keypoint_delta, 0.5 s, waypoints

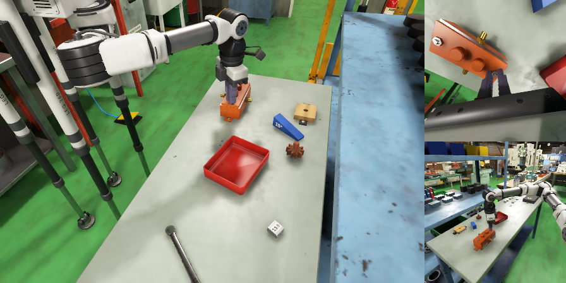R 41 466 685, -1 100 0, 43 0 -90, 12. Base. Camera 536, -3 69 72, 100 4 0

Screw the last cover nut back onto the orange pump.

R500500500532500492470499507 B499500500
